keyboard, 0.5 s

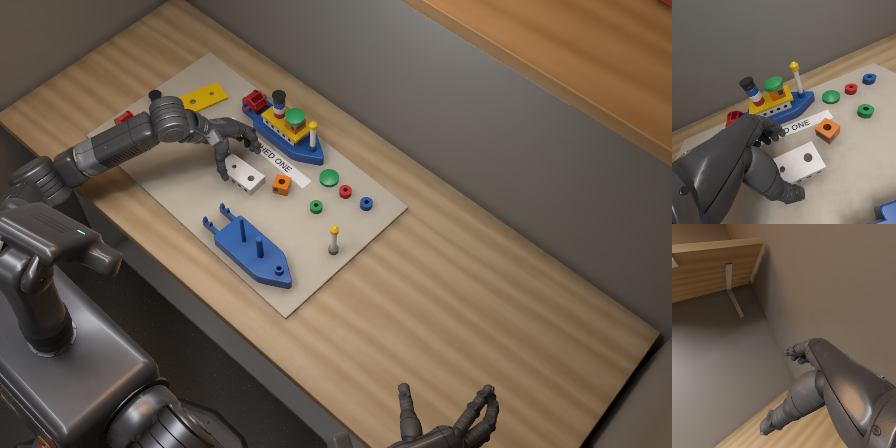R 183 1000 356, 29 33 90, 92 -34 -17, 96, tips 15 -12 123, 21 106 124, 4 106 125, -13 107 122, -28 104 102. L -165 1341 997, 23 96 -18, -63 0 -78, 82, tips 15 2 124, 21 -95 126, 4 -95 125, -12 -96 122, -27 -93 108. Base. Camera 1405, 3 85 53, 100 -3 0

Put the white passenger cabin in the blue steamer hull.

L> a1 f29 s2 x28 thumb 0 -16 0 index 0 14 0 middle 0 16 0 ring 0 16 0 little 0 18 3
